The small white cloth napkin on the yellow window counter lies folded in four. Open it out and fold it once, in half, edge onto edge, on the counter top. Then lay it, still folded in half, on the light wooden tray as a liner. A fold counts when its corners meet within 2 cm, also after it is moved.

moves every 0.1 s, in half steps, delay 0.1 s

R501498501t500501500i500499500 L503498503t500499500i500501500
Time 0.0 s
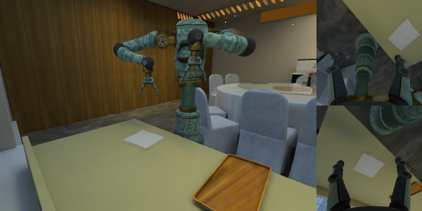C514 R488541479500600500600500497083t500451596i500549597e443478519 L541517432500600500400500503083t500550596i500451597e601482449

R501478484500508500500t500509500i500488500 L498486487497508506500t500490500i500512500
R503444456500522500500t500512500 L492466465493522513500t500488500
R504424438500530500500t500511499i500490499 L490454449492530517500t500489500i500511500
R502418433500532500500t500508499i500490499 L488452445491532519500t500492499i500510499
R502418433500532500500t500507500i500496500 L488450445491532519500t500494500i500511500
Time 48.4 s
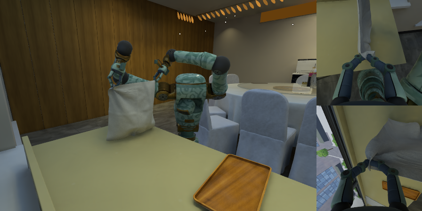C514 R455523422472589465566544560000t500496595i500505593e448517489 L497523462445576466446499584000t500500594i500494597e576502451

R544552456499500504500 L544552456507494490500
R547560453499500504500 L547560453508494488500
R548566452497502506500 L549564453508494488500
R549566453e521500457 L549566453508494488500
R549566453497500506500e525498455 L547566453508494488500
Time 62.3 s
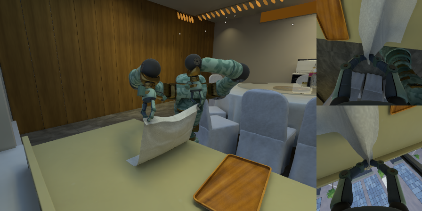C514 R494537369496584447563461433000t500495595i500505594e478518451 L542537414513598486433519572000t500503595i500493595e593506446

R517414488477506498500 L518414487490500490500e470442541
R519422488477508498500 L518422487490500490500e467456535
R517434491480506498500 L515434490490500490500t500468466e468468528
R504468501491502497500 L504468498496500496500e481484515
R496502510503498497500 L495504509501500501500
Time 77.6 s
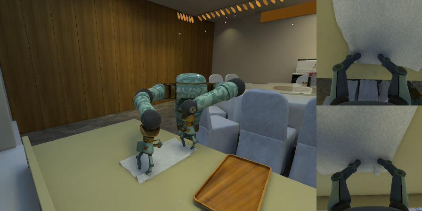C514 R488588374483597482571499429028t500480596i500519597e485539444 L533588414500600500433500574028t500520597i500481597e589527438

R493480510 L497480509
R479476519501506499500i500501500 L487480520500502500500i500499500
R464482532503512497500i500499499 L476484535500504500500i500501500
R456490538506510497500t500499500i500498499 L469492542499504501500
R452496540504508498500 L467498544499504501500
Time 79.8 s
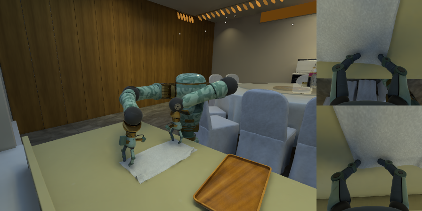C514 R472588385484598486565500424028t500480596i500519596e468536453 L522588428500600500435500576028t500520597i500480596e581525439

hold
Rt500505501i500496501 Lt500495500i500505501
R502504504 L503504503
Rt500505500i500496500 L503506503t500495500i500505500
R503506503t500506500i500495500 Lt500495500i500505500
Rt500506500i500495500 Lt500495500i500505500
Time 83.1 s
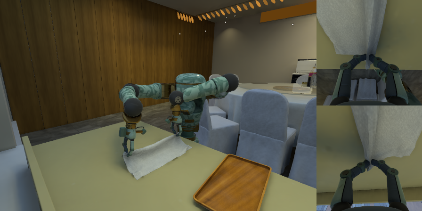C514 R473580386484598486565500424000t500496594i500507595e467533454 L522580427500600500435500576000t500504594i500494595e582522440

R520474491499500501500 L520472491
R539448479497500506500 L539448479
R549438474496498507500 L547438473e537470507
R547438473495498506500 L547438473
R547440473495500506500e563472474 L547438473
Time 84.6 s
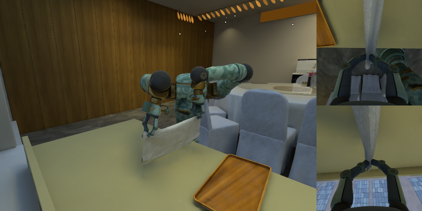C514 R493555372475595479565500424000t500496594i500507595e493523444 L542555414500600500435500576000t500504594i500494595e598511444

R500500506
R499500507
hold
hold
hold
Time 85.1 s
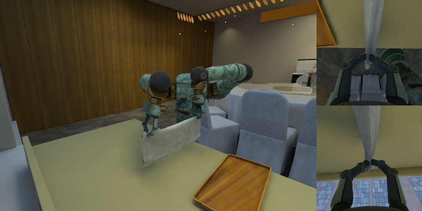C514 R493555372475595479565500424000t500496594i500507595e492523444 L542555414500600500435500576000t500504594i500494595e598511444

hold
hold
hold
hold
hold
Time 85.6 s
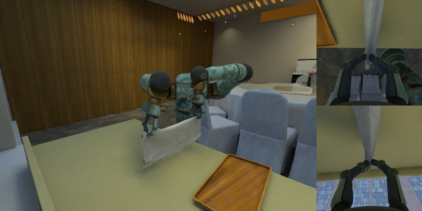C514 R493555372475595479565500424000t500496594i500507595e492523444 L542555414500600500435500576000t500504594i500494595e598511444

hold
hold
hold
L501498501518500516500
L501498501536500531500
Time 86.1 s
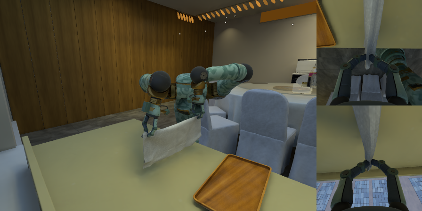C514 R493555373475595479565500424000t500496594i500507595e492523444 L542555415499600502435498576000t500504594i500494595e598511444

L503500500544500538500
L504500501545500540500
L503500503545500540500
L503500503539500537500i500536452
L500500503523500522500
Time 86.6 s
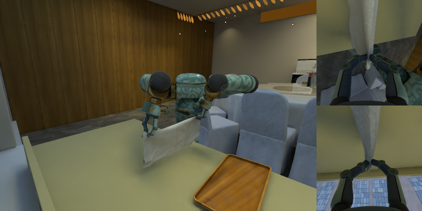C514 R493555372475595479565500424000t500496594i500507595e492523444 L541555415465584541445446564000t500504594i500494594e604523440

L500498503509500508500
hold
hold
hold
hold
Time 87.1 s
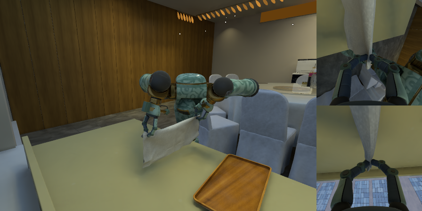C514 R493555372475595479565500424000t500496594i500507595e492523444 L541555415460579547449438560000t500504594i500494594e604527439

hold
L497478503477500478500
L493450499452500458500
L487396482443500449500
L486362465445500451500
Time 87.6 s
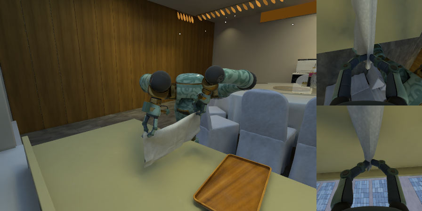C514 R493555372475595479565500424000t500496594i500507595e492523444 L541547413477594527439465571000t500504594i500494594e601520440

L488436489458500463500e436440530
L497548524472500477500
L505608538480500484500
R504498504 L505602538484500488500
L506508505494500497500
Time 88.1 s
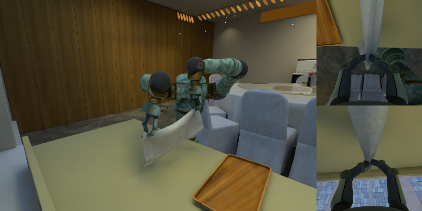C514 R493555372475595479565500424000t500496594i500507595e492523444 L539549414504600496435506576000t500504594i500494594e593507446

L507408466506500505500
L509394462516500512500
L507514504531500526500
L506624541544500538500e572578464
L510606534551500545500
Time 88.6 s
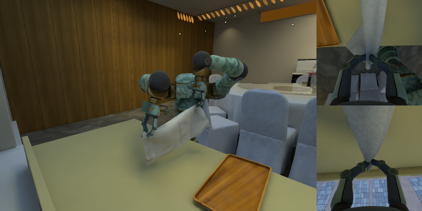C514 R493555373475595479565500424000t500496594i500507595e492523444 L540545412491599511436486575000t500504594i500494594e593509445

L510540512551500545500
L508506500542500537500
L504500498531500526500
L501498501516500515500
Li500536453
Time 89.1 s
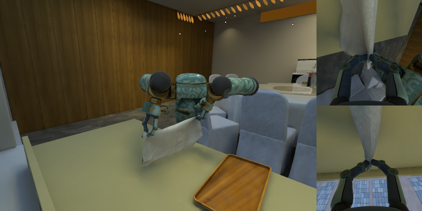C514 R493555372475595479565500424000t500496594i500507595e492523444 L541555415461580546448440561000t500504594i500494594e604526439

hold
L500498503500500500500
hold
hold
hold
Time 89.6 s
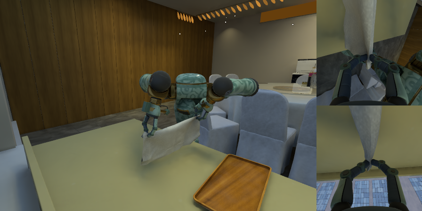C514 R493555372475595479565500424000t500496594i500507595e492523444 L541555415460579547449439560000t500504594i500494594e604527439

hold
hold
L500500506
hold
hold
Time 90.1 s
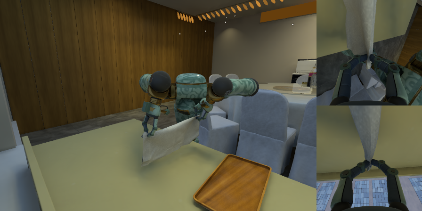C514 R493555372475595479565500424000t500496594i500507595e492523444 L541555415460579547449439560000t500504594i500494594e604527439

hold
hold
hold
hold
hold
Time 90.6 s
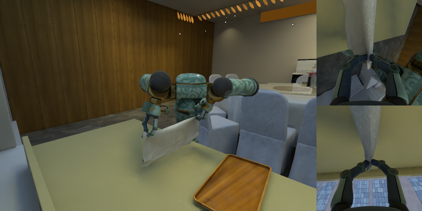C514 R493555372475595479565500424000t500496594i500507595e492523444 L541555415460579547448439560000t500504594i500494594e604527439

hold
hold
hold
hold
hold
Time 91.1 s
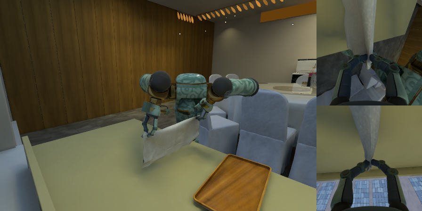C514 R493555372475595479565500424000t500496594i500507595e492523444 L541555415460579547448439560000t500504594i500494594e604527439

hold
R496518510506500503500 L497518506
R492538517510500507500 L495538509
R485546522513502509500 L491546513
R481546526517502511500 L485544519
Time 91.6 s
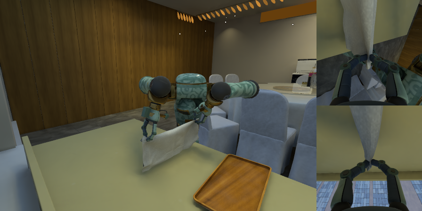C514 R491562375471595485564508424000t500496594i500507595e490526443 L540562416460579547449439560000t500504594i500494594e605530438

R478544532522500515500 L480544528
R474546536527500518500 L473546535
R470546538529502519500 L470546538e490518496
R470544538528502520500i500463449 L467544538e489514498
R467538541526500519500 L467538541
